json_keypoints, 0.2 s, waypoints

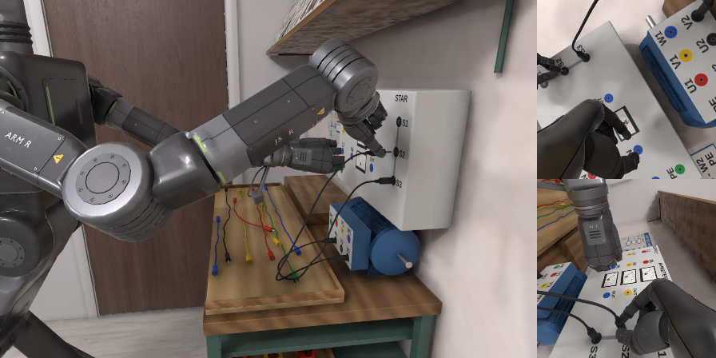R 675 -184 302, 65 19 -73, 1 97 26, 1, tips 13 35 125, 17 58 127, 7 44 66, -10 42 59, -21 40 54. L 655 -3 235, 70 69 -17, -70 71 0, 10, tips 15 -29 124, 15 -65 125, 7 -44 74, -10 -40 66, -22 -39 60. Base. Camera 415 -754 418, 11 96 -28, 99 -11 -1
{"right": {"points": [596.4, -206.6, 390.3, 674.7, -194.0, 299.6, 675.0, -173.6, 305.1], "thumb": [13.3, 34.8, 124.7], "index": [16.6, 57.6, 126.8], "middle": [6.7, 44.3, 66.3], "ring": [-9.6, 42.2, 59.4], "little": [-21.1, 40.2, 53.9]}, "left": {"points": [570.8, -85.7, 255.6, 644.6, 7.9, 234.9, 665.8, -13.8, 234.9], "thumb": [14.7, -29.0, 124.2], "index": [15.4, -64.7, 125.4], "middle": [6.5, -44.0, 73.7], "ring": [-9.7, -40.4, 65.8], "little": [-21.7, -39.2, 60.0]}, "base": [0.0, 0.0, 0.000]}

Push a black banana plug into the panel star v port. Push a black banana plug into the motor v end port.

{"right": {"points": [598.3, -207.6, 390.4, 676.6, -194.8, 299.8, 676.9, -175.4, 305.0], "thumb": [15.1, 42.8, 122.7], "index": [17.5, 49.8, 124.7], "ring": [-9.8, 41.6, 58.6], "little": [-20.8, 40.1, 54.0]}, "left": {"points": [570.8, -85.9, 255.7, 644.6, 7.7, 235.0, 665.9, -14.1, 235.0], "thumb": [14.6, -29.1, 124.2], "index": [15.3, -64.5, 125.4], "middle": [6.5, -43.9, 73.0], "ring": [-9.7, -40.6, 65.8], "little": [-21.5, -39.2, 60.0]}, "base": [0.1, -0.1, 0.000]}
